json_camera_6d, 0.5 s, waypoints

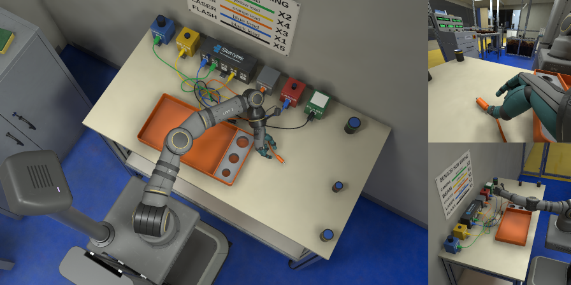R 212 35 1659, 62 53 58, -46 84 -29, 15, tips 13 20 104, 13 58 106, 6 36 62. Base. Camera 1619, -3 -34 -94
{"arm": {"position": [0.212, 0.035, 1.659], "rotation": [0.639, 0.082, -0.765, -0.456, 0.841, -0.291], "gripper": 0.015, "thumb": [0.013, 0.020, 0.104], "index": [0.013, 0.058, 0.106], "middle": [0.006, 0.036, 0.062]}, "base": [0.000, 0.000, 0.000]}

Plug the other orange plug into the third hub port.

{"arm": {"position": [0.234, 0.052, 1.672], "rotation": [0.646, 0.078, -0.759, -0.443, 0.848, -0.290], "gripper": 0.015, "thumb": [0.013, 0.019, 0.104], "index": [0.013, 0.058, 0.106], "middle": [0.006, 0.036, 0.061]}, "base": [0.000, 0.000, 0.000]}
